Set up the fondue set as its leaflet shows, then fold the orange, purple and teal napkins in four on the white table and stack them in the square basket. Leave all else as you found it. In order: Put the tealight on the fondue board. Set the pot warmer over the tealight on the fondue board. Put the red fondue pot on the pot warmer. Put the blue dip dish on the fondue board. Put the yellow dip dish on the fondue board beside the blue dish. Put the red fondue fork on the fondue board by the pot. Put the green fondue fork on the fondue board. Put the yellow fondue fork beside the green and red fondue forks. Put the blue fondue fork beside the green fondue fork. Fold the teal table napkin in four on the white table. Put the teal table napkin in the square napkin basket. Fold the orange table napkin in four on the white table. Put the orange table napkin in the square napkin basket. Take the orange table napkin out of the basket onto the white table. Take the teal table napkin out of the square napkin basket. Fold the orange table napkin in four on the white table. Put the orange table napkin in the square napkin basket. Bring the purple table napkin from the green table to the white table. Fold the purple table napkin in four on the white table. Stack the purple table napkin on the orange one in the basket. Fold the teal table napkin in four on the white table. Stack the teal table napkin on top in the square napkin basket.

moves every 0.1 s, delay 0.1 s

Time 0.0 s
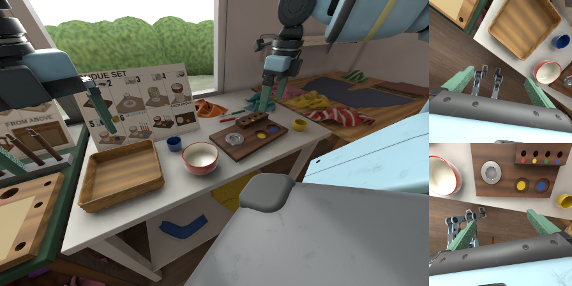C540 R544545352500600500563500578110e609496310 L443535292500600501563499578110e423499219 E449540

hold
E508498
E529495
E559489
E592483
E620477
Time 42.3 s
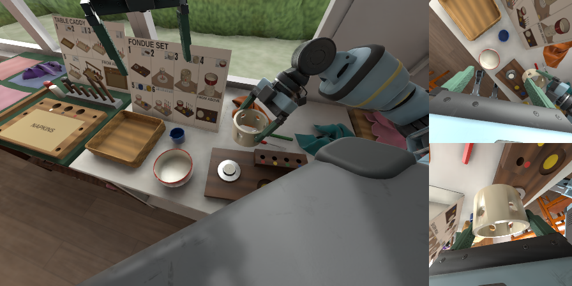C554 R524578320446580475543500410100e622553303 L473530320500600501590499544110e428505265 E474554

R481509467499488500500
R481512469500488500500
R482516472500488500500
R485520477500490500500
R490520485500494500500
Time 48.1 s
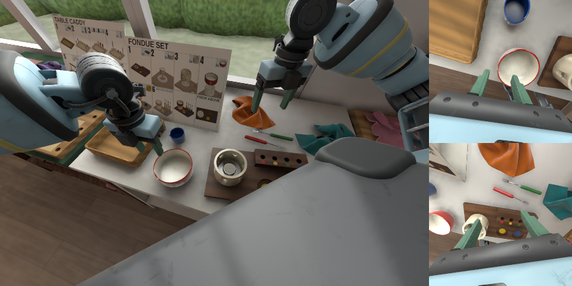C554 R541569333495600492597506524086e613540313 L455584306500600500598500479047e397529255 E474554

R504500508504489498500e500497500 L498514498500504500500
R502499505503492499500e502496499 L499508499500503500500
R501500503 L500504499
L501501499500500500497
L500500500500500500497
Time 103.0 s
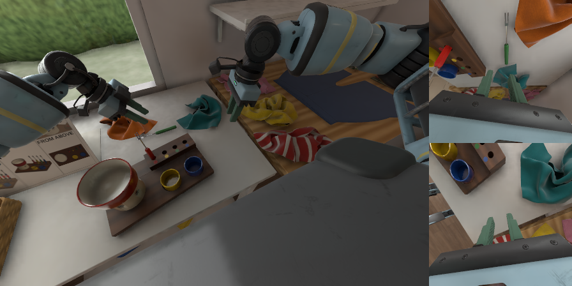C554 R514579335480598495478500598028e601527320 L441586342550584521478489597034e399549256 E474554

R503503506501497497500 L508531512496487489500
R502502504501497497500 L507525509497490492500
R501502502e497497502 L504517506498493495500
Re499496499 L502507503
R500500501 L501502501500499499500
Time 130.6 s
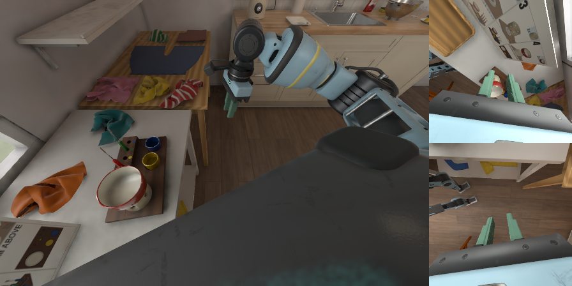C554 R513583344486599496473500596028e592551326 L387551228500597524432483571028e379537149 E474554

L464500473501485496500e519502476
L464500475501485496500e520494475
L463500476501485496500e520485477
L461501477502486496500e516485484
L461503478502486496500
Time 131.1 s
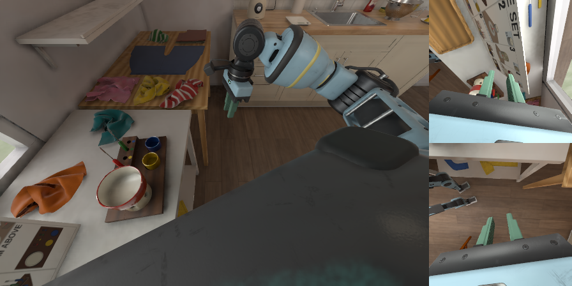C554 R513583344486599496473500596028e592551326 L368551213501597526414488549028e389536136 E474554

L461505479502486496500
L461506479502487496500
L461506479502487496500
L461508480502486495500e497501503
L461510481502485495500e496502504
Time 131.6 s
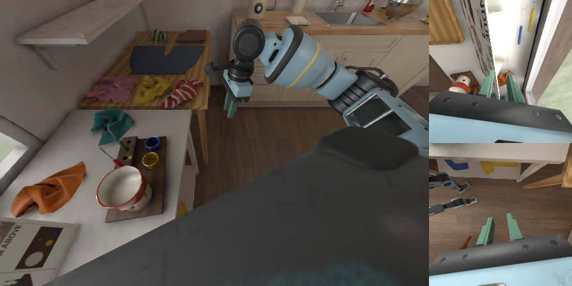C554 R513583344486599496473500596028e592551326 L347553201503595530403495526028e392533133 E474554

L462514483502486496500e495501505
L465517485502488497500e495500505
L470526487501492498500e496502504
L475534490e496503504
L480539492e497504503
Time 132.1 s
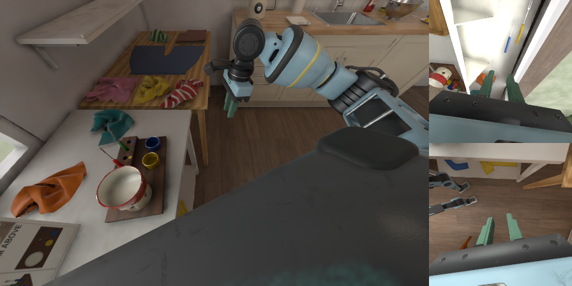C554 R513583344486599496473500596028e592551326 L328562192503594535400502503028e389534136 E474554

L485539494e498504502
L490532495e497504502
L494522497
L497510499
hold
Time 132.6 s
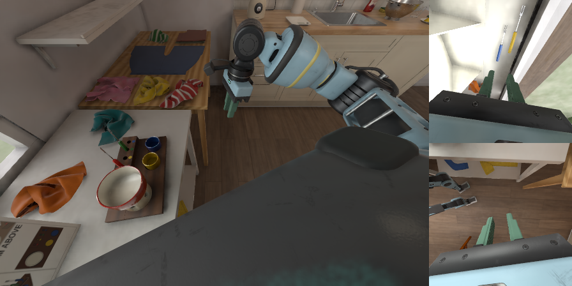C554 R513583344486599496473500596028e592551326 L320580189503594534400502503028e388536137 E474554

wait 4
L500500500
hold
hold
Le500493500
Le501485500
Le500481501
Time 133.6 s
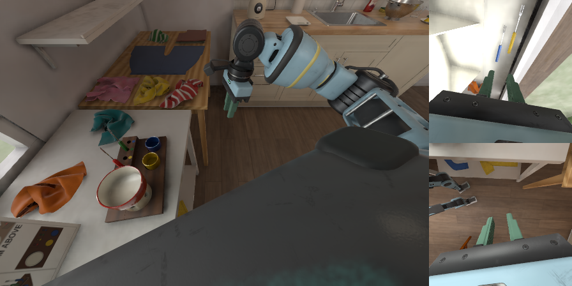C554 R513583344486599496473500596028e592551326 L320580189503594534400502503028e388535137 E474554

L500501500e501481501
Le501480502
Le501480503
L501500500e500481504
Le501481504
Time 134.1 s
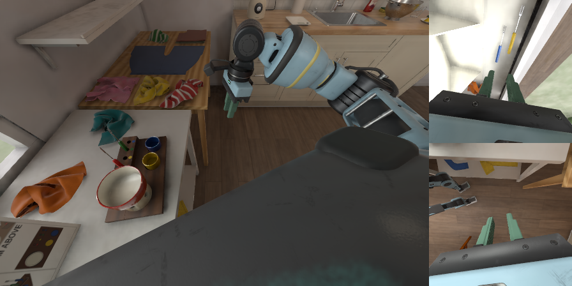C554 R513583344486599496473500596028e592551326 L320580189502594534400502503028e388524138 E474554

Le500480506
L500500499e500480507
Le499480509
Le499480510
Le499481510
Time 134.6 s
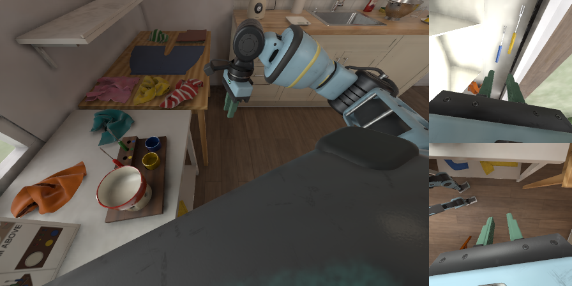C554 R513583344486599496473500596028e592551326 L320580189502594534400501503028e389514141 E474554

Le499482511
L500501499500500499500e499482513
Le498483514
Le499483514
L500500499e499483515
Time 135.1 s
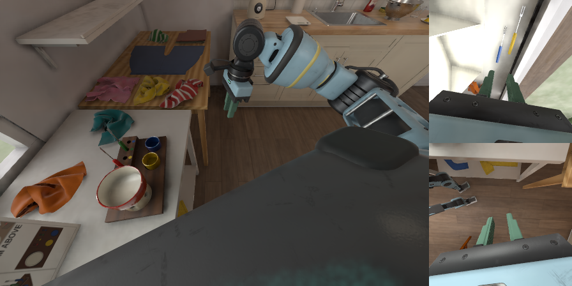C554 R513583344486599496473500596028e592551326 L320580189503594534400502503028e388504148 E474554

Le499485516
Le499486516
Le498487517
L500499499500499500500e498487518
Le498488518
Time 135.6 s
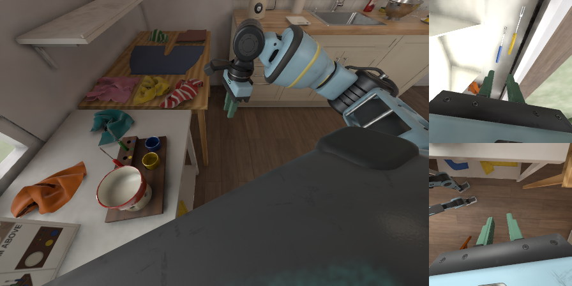C554 R513583344486599496473500596028e592551326 L320580189503594534400502503028e387496157 E474554

Le497489519
Le497491520
Le497492520
Le497493521
Le497494519
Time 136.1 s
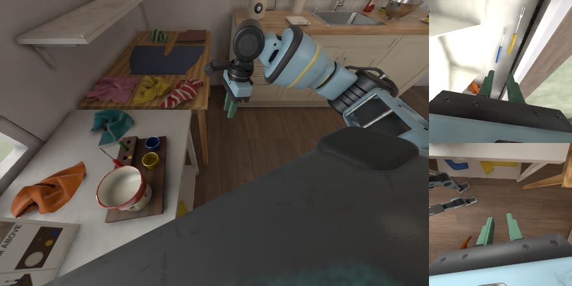C554 R513583344486599496473500596028e592551326 L320580189503594534400502503028e385490167 E474554

hold
L500500499
hold
hold
hold
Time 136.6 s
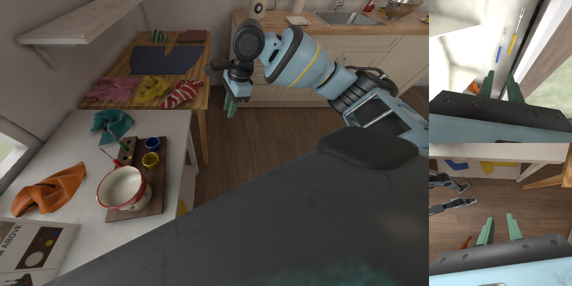C554 R513583344486599496473500596028e592551326 L320580189503594534400502503028e384489172 E474554

L499508499
L497517498
L495527497e489516500
L493531496500499500500
L494533496499499500500
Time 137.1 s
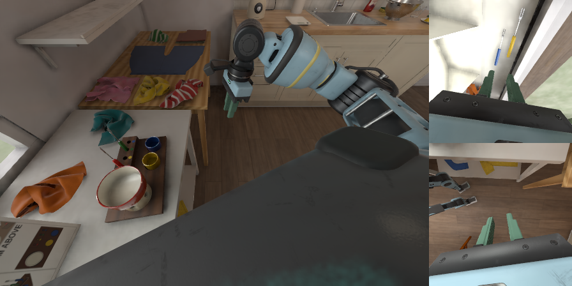C554 R513583344486599496473500596028e592551326 L319587188503594534400502503028e382493171 E474554

L494533496
L494533496
L493534495
L493533495499499500500
L494531496
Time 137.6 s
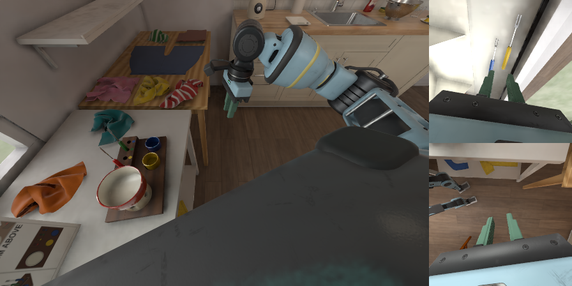C554 R513583344486599496473500596028e592551326 L315605186503594533400502502028e375507169 E474554

L495525497
L497516498500499501500
L499508498
L500502500
hold
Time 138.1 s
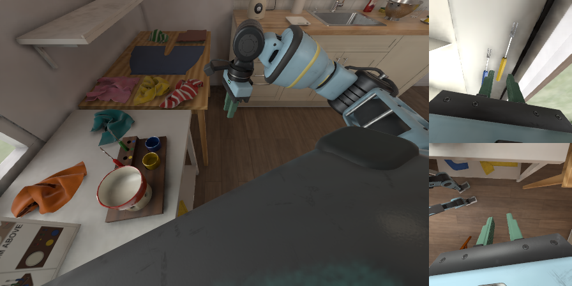C554 R513583344486599496473500596028e592551326 L313616184502594533400502500028e373517168 E474554

hold
hold
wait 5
Le498498508
Le496498513
Le496498514
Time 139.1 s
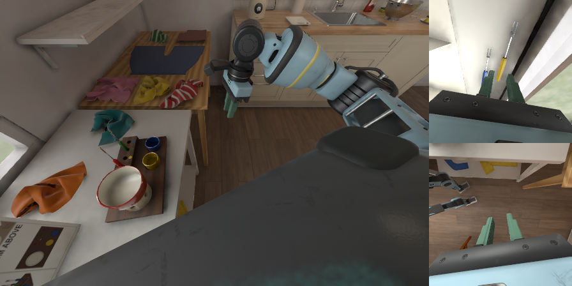C554 R513583344486599496473500596028e592551326 L313616184502594533400502500028e372516169 E474554

Le497498512
L500500499e497499512
L500500499e497499513
Le498499510
hold
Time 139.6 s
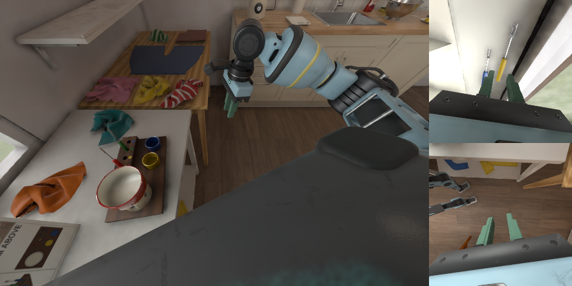C554 R513583344486599496473500596028e592551326 L313616184502594533400502500028e371515176 E474554

hold
hold
L499504499
L499508499
L499512499
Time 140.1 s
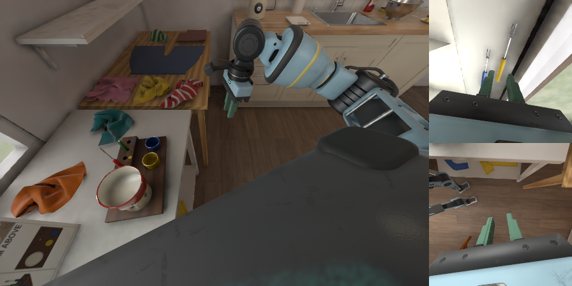C554 R513583344486599496473500596028e592551326 L313617184502594533400502500028e370516177 E474554

L498513499
L498514499
L499515499
L499515500
L500514500500500500497
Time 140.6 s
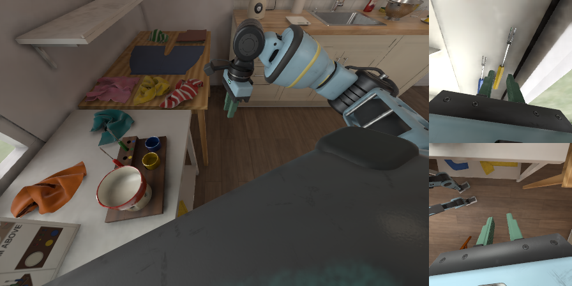C554 R513583344486599496473500596028e592551326 L312624184502594533400502500028e369522175 E474554

L500510500
L500507500
hold
hold
hold
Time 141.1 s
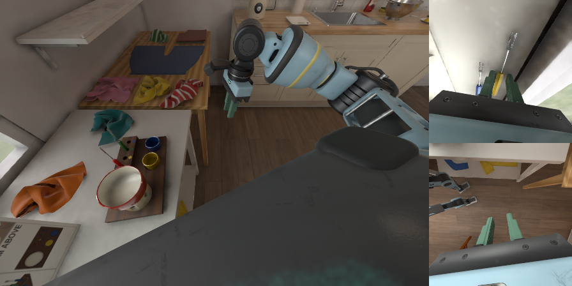C554 R513583344486599496473500596028e592551326 L312629184502594533400502500025e369527173 E474554

L500501502
L500502503
hold
hold
L500501500500500500493
hold
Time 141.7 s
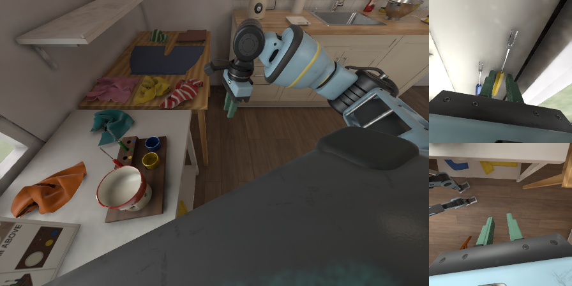C554 R513583344486599496473500596028e592551326 L312629184502595533400502500025e369527173 E474554

L501501500500500500493
L501501501500500500493
L500501501500500500494
L500501500
L500501500500500500495
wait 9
L500495500
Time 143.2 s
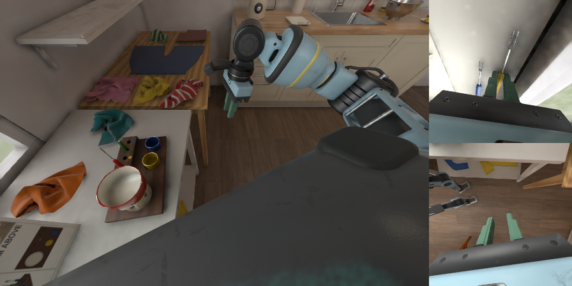C554 R513583344486599496473500596028e592551326 L312629185502595533400502500014e369527173 E474554

L500489500
L500482500
L500479500
L500482500
L500488500
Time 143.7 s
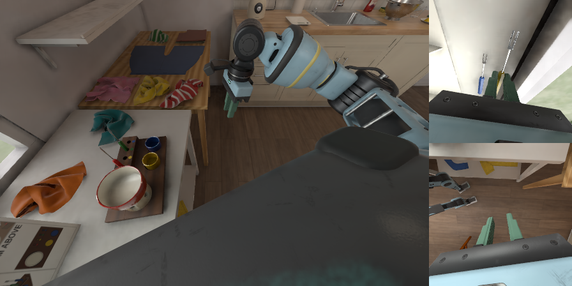C554 R513583344486599496473500596028e592551326 L312621184501595533400501500014e369521175 E474554

L500495500500500499500
hold
hold
L500500500
L500498500
L500488500
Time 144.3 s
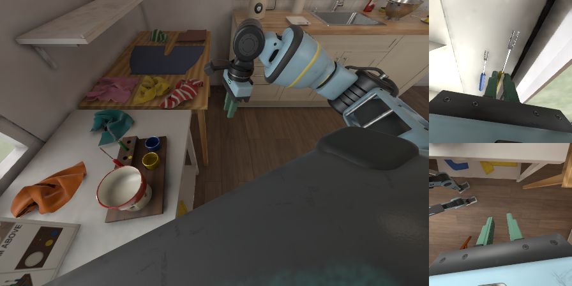C554 R513583344486599496473500596028e592551326 L312619184502595532400502500014e370519175 E474554

L500477501e503482508
L501465501e505474511
L502458501
L502455502
L503455502
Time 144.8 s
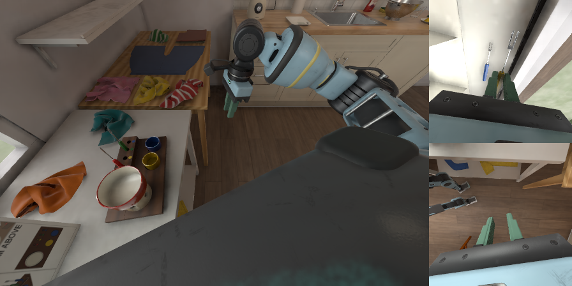C554 R513583344486599496473500596028e592551325 L313605185502595532400502500014e372508179 E474554

L504455503
L505455503e513472509
L506456504e514473510
L507456505e516474509
L511457507e518474509
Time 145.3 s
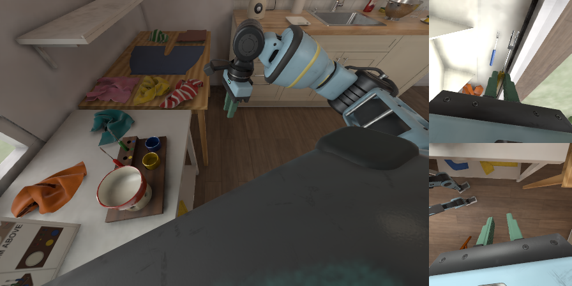C554 R513583344486599496473500596028e592551326 L315581186502595532400502500014e380492183 E474554

L513458509e520473509
L517460511e522473510
L520464513e525473506
L521473515499497499500e527475494
L520482515498493499500e528481470
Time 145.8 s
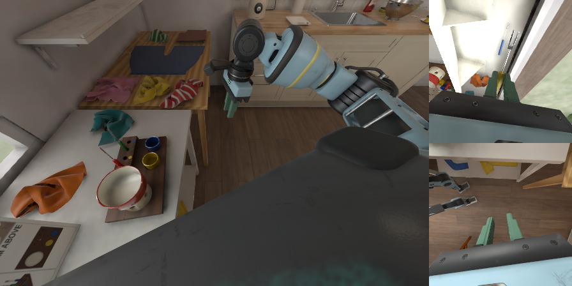C554 R513583344486599496473500596028e592551326 L322561190502595532400502500014e391477187 E474554

L521487516497490499500e528488451
L523489517496486499500e527495448
L525489520495483499500e523499455
L527491523495483499500e518503464
L528492525495483499500e515504473
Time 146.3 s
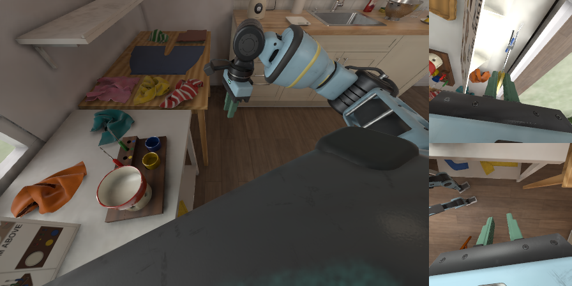C554 R513583344486599496473500596028e592551326 L335552200497596526402503479014e406471166 E474554

L530494525494482499500e511503481
L532495526494482499500e507502488
L533496528495483499500e504500495
L529499524496485498500e502499500
L521499517498489498500e500499502
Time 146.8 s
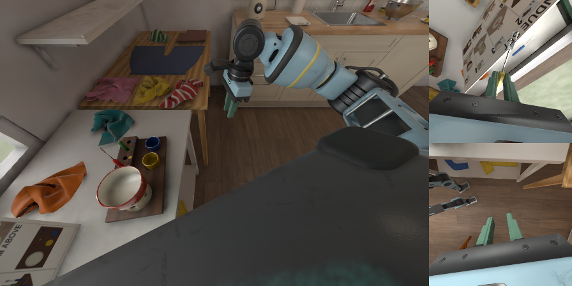C554 R513583344486599496473500596028e592551326 L352548214492599515414500449014e411472157 E474554

L512500510499494499500e499499501
L505500504e499500501
Le500501500
hold
hold
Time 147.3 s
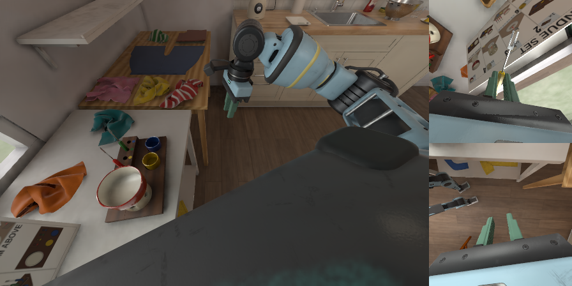C554 R513583344486599496473500596028e592551326 L358548219492599511420500440014e412472158 E474554

B504498500
B515493500
B529486500
B538480500
B540479500
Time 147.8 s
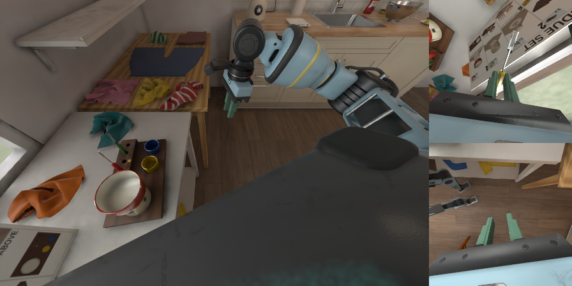C554 R513582344486599496473500596028e592551327 L358548219492599512420501440014e412472159 E474554

B534483500
B520491500
hold
hold
hold
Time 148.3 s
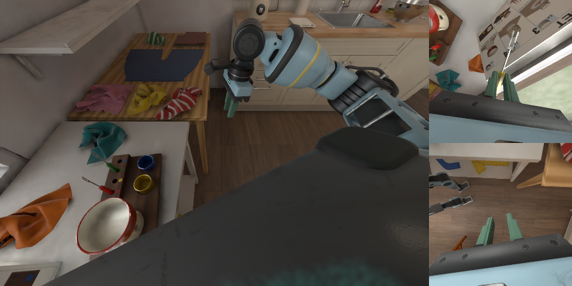C554 R513583343486599495473501596028e592551324 L358548219492599511420500440014e412471157 E474554

hold
hold
hold
L500500499
hold
